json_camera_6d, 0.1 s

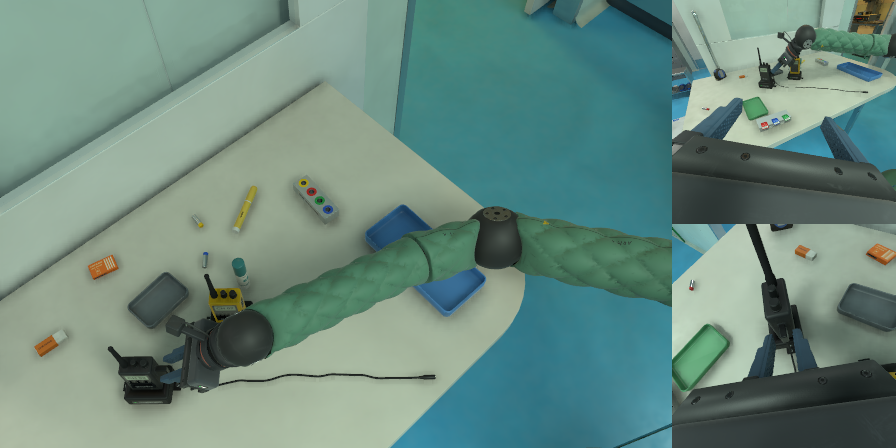R -294 256 1118, -72 37 58, -1 -85 52, 26. L -112 586 762, -26 -67 69, 95 -3 33, 110. Camera 1186, -1 -52 -85
{"right": {"position": [-0.294, 0.256, 1.118], "rotation": [-0.689, -0.375, -0.620, -0.008, -0.851, 0.525], "gripper": 0.026}, "left": {"position": [-0.112, 0.586, 0.762], "rotation": [0.198, -0.741, -0.641, 0.945, -0.029, 0.326], "gripper": 0.110}}

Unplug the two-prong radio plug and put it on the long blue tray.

{"right": {"position": [-0.300, 0.260, 1.125], "rotation": [-0.687, -0.377, -0.621, -0.008, -0.850, 0.526], "gripper": 0.026}, "left": {"position": [-0.112, 0.586, 0.762], "rotation": [0.200, -0.741, -0.641, 0.945, -0.028, 0.327], "gripper": 0.110}}
